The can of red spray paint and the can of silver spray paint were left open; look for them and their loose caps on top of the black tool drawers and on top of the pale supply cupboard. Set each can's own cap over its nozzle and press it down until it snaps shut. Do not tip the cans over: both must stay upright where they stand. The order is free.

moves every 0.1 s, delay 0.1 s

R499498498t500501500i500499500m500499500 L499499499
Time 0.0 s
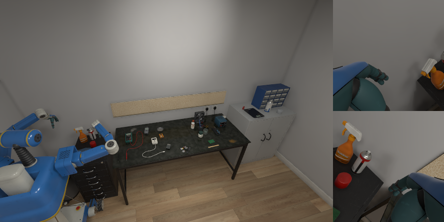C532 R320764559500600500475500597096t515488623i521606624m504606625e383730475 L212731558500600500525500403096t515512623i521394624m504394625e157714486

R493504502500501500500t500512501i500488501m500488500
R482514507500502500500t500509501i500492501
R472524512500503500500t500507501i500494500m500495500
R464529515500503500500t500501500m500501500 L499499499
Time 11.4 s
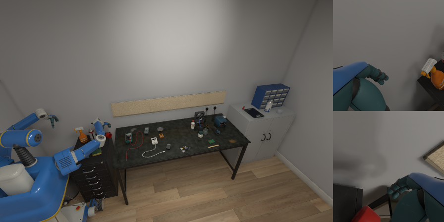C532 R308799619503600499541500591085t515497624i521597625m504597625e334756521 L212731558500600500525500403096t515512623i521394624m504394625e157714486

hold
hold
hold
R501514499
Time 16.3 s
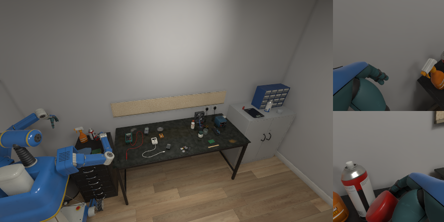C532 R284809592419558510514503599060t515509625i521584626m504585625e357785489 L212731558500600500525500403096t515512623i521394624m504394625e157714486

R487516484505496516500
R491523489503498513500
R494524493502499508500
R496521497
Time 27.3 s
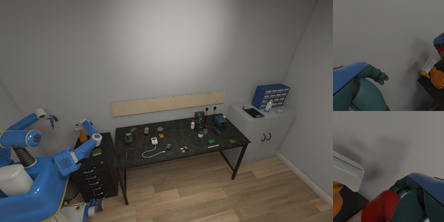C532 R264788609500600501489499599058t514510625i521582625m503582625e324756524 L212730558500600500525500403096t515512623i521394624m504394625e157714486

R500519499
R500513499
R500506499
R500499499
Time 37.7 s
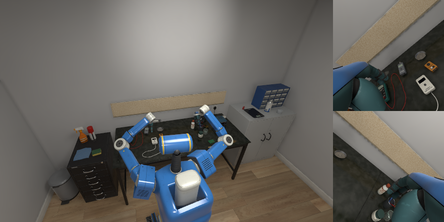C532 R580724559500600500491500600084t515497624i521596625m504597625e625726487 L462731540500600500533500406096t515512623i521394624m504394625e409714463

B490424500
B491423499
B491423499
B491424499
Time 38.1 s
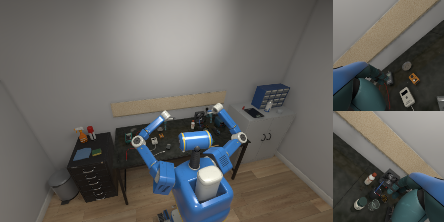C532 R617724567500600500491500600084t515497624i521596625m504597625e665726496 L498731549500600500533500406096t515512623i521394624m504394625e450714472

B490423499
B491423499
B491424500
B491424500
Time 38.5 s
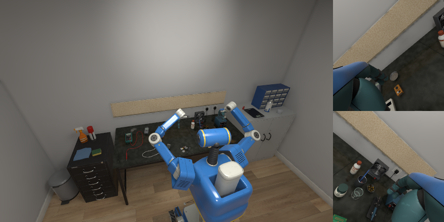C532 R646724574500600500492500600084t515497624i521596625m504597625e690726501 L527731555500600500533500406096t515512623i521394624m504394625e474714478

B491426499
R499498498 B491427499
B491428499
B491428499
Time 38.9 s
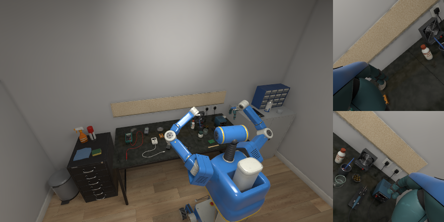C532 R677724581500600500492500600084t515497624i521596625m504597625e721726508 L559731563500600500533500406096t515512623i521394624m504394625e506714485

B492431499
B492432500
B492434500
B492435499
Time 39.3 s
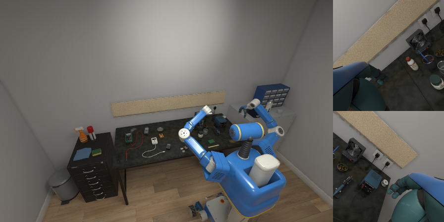C532 R707724587500600500492500600084t515497624i521596625m504597625e751726515 L588731569500600500533500405096t515512623i521394624m504394625e535714492

B492437499
B493439500
B493441500
B493443499
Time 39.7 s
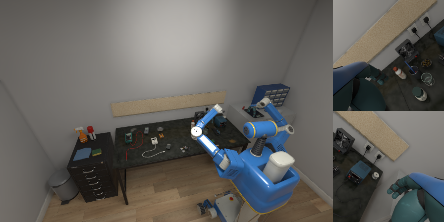C532 R736724593500600500492500600084t515497624i521596625m504597625e784726522 L618731576500600500533500405096t515512623i521394624m504394625e568714499

B493447499
B494449500
B494452500
B494455499
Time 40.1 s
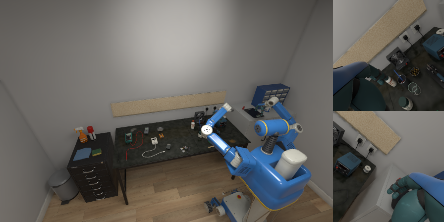C532 R756724597500600500492500600084t515497624i521596625m504597625e801726525 L637731580500600500532500405096t515512623i521394624m504394625e585714503

B495457499
B496459500
B496462500
B495465500
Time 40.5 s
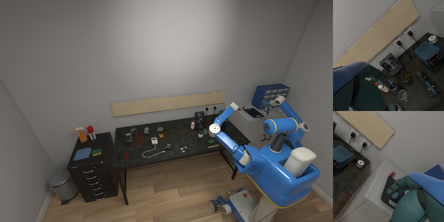C532 R776724602500600500492500600084t515497624i521596625m504597625e824726530 L657731584500600500532500405096t515512623i521394624m504394625e608714508

B496469500
B496472499
B497474499
B497478500
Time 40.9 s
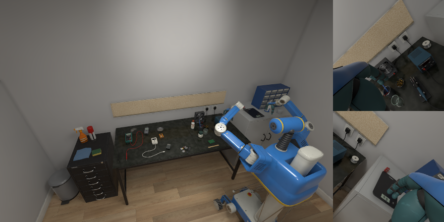C532 R788724604500600500493500600084t515497624i521596625m504597625e833726532 L669731587500600500532500405096t515512623i521394624m504394625e617714510

B498481500
B498485500
B499488500
B499491500
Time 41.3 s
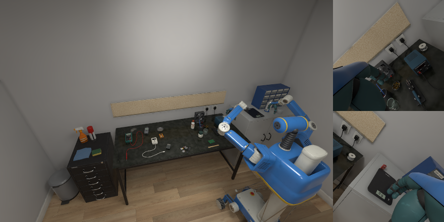C532 R796724606500600500493500600084t515497624i521596625m504597625e843726534 L677731589500600500532500405096t515512623i521394624m504394625e627714512

B499495500
hold
hold
hold
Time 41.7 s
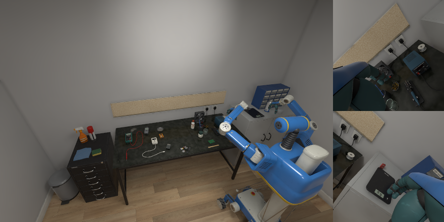C532 R797724606500600500493500600084t515497624i521596625m504597625e844726534 L678731589500600500532500405096t515512623i521394624m504394625e628714512

hold
hold
hold
B500498500
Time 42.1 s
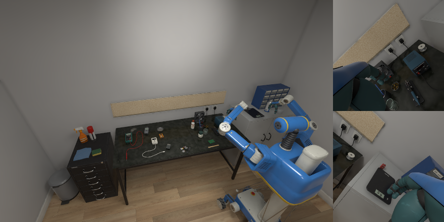C532 R796724606500600500493500600084t515497624i521596625m504597625e844726534 L678731589500600500532500405096t515512623i521394624m504394625e628714512

B501492501
B502483502
B503474503
B503466504
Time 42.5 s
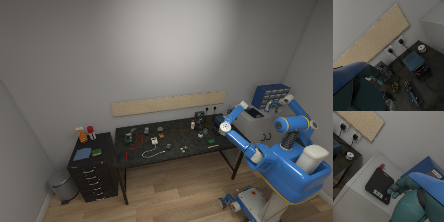C532 R800723608501600501492500600084t515497624i521596625m504597625e850726537 L681731590501600500533500405096t515512623i521394624m504394625e634714515

B504457504
B505451505
B506444506
B507440506
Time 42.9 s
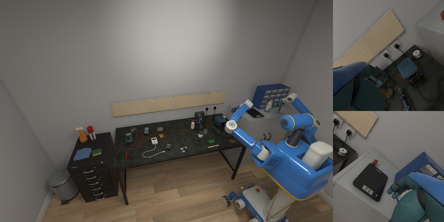C532 R817723618501600500491500600084t515497624i521596625m504597625e867726547 L699731599500600500534500406096t515512623i521394624m504394625e652714522

B507436507
B507433507
B507430507
B508429507
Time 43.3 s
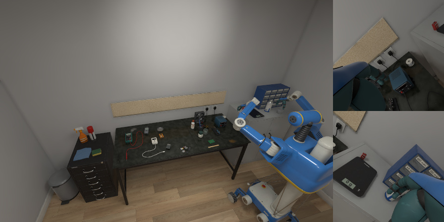C532 R840724632501600500489500599084t515497624i521596625m504597625e891726563 L722731610500600500536500407096t515512623i521394624m504394625e676714532

B508429507
B508431507
B507435507
B506439507
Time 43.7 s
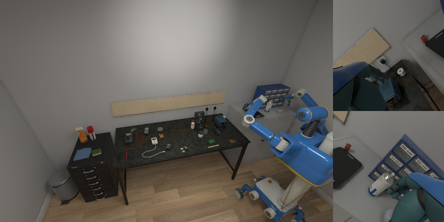C532 R864724648500600500486500599084t515497624i521596625m504597625e915726579 L746731624500600500538500407096t515512623i521394624m504394625e701714544

B506443506
B506449505
B505456504
B503464504
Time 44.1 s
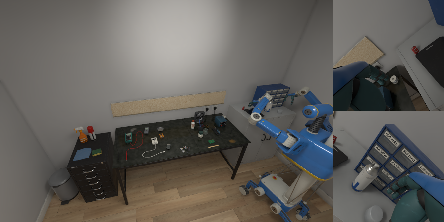C532 R879724658500600500485500599084t515497624i521596625m504597625e930726589 L762731632500600500539500408096t515512623i521394624m504394625e716714551

B503471503
B502480502
B501489501
hold
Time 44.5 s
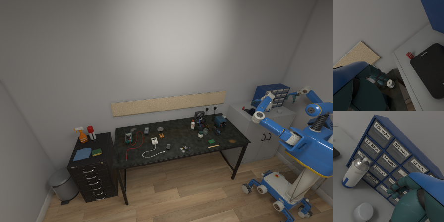C532 R888724664500600500484500599084t515497624i521596625m504597625e941726597 L771731637500600500540500408096t515512623i521394624m504394625e727714556

hold
hold
hold
hold
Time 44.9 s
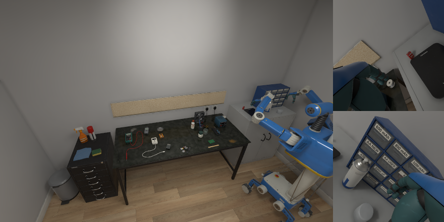C532 R886723664501600500484500599084t515497624i521596625m504597625e941726597 L770731636501600500540500408096t515512623i521394624m504394625e727714556

hold
hold
hold
hold
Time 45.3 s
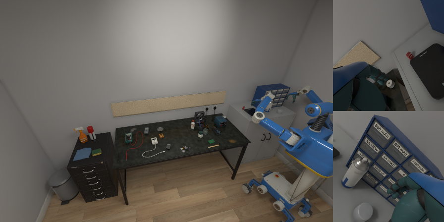C532 R888724664500600500484500599084t515497624i521596625m504597625e941726597 L771731637500600500540500408096t515512623i521394624m504394625e728714557

R499507503500508500500t500503500i500497500m500497500
R500516508500515500500t500510501i500494501
R500522511500520500500t500503500i500498500
R500521510501520500500t500511501i500493501m500496500
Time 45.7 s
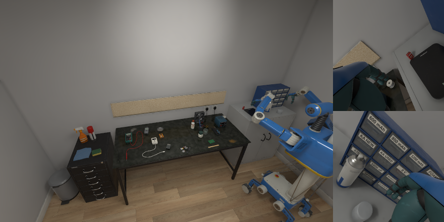C532 R888728666500600500497500600076t515502625i521592626m504594625e941727597 L770731637500600500540500408096t515512623i521394624m504394625e728714557

R499521510501520500500t500497500i500501500m500499500
R500521510500520500500
R500520510500520500500e491503509
R499521510500520500500e493500507
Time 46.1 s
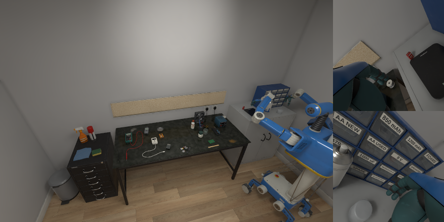C532 R888739672500600500529500596077t515501625i521592626m504593625e937730601 L770731637500600500540500408096t515512623i521394624m504394625e728714557

R500521509501520500500e490500509
R500521509501519500500e489503510
R500522509500519500500e489504510
R499521509500518500500e488498510
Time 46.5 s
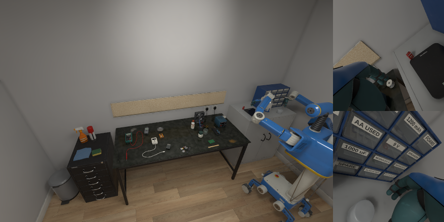C532 R888748676500600500554500584077t515500625i521593626m504593625e934730604 L770731637500600500540500408096t515512623i521394624m504394625e728714557

R500524509500514500500e493501506
R500525508500508499500e495505504
R500516505
hold
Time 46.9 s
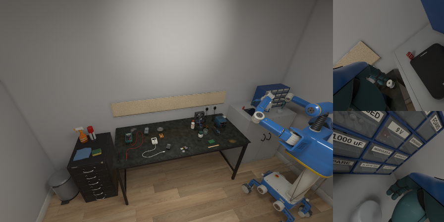C532 R888758680501600500565500576077t515500625i521593626m504593625e932731606 L770731637500600500540500408096t515512623i521394624m504394625e728715557

R500498499
hold
hold
hold
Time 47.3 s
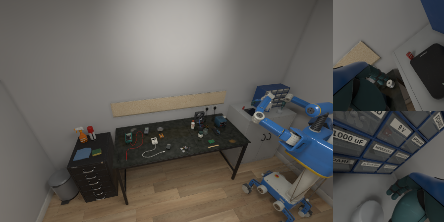C532 R888758680501600500565500576077t515500625i521593626m504593625e932731606 L771731637500600500540500408096t515512623i521394624m504394625e728714557

R499510500t500496500i500504500m500504500
R499521501
R499529501
R499529501
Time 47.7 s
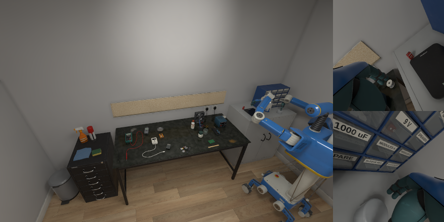C532 R888765681501600500565500576085t515497625i521597626m504596625e932734606 L770731637500600500540500408096t515512623i521394624m504394625e728714557

R499526500
R499520499
R499511498
hold
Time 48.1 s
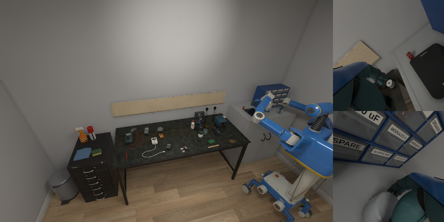C532 R888774681501600500564500577085t515496625i521597626m504596625e933737605 L771731637500600500540500408096t515512623i521394624m504394625e728714557

hold
R500498499
hold
Rt500503500i500497500m500495500
hold
Rt500503500i500497500m500495500
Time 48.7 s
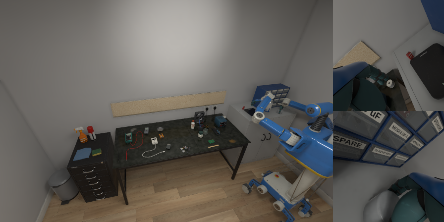C532 R888774681501600500564500576080t515499625i521594626m504593625e933737605 L770731637500600500540500408096t515512623i521394624m504394625e728714557

Rt500503500i500497500m500495500
Rm500495500
Rt500503500i500497500m500495500
Rm500495500
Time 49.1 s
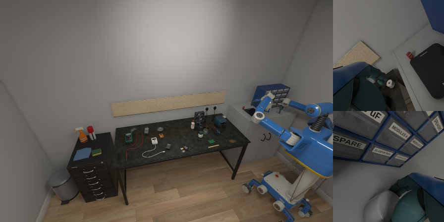C532 R888774681501600500564500576072t515502625i521591626m504587625e933737605 L770731637500600500540500408096t515512623i521394624m504394625e728714557

Rt500502500i500497500m500495500
Rt500502500m500495500
Ri500497500m500495500
Rt500502500m500495500
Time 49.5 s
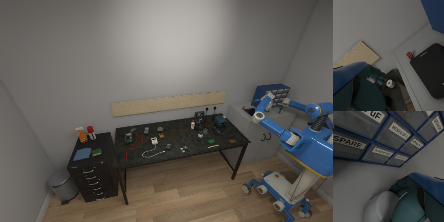C532 R888774681501600500564500576066t516504625i521588626m504581625e933737605 L770731637500600500540500408096t515512623i521394624m504394625e728714557

Rt500498500i500497500m500499500
hold
Ri500497500m500501500
Rt500498500i500497500
Ri500497500
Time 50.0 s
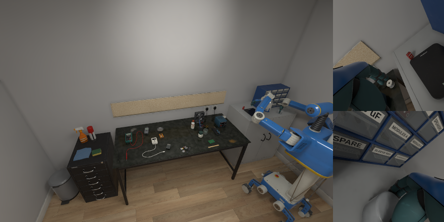C532 R888774681501600500564500576065t515502625i521584626m504581626e933737605 L770731637500600500540500408096t515512623i521394624m504394625e728714557

Rt500498500i500496500
Rt500498500i500496500
Ri500496500
Rt500498500i500495500
Rt500498500i500494500
Rt500501500i500498499m500499499
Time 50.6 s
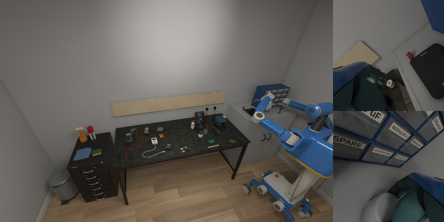C532 R888774681501600500564500576066t515498625i521578626m504581626e933737605 L770731637500600500540500408096t515512623i521394624m504394625e728714557

Rt500507500i500498499m500497499
Rt500510501i500497499
R499490499t500507501i500495500
R498475499t500506500i500493499m500497500
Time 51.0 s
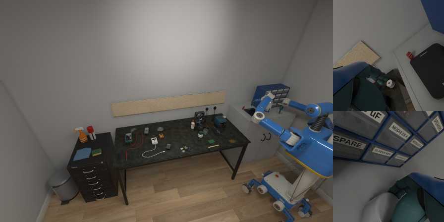C532 R888774681501600500564500576062t515501625i521578625m504578625e933737605 L770731637500600500540500408096t515512623i521394624m504394625e728714557

R496460499
R494450499
R491446500501502500500t501506501m500499500e483481512
R489446501501506500500e479473513
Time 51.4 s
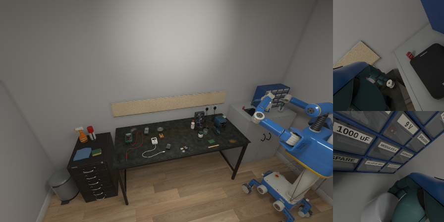C532 R886756681501600500565499576061t515501624i521577625m504576625e929732608 L771731637500600500540500408096t515512623i521394624m504394625e728714557

R487447502500510500500e476465512
R486447502500511500500e472463512
R482448503500511500500e468459510
R477452504500511500500e463454507
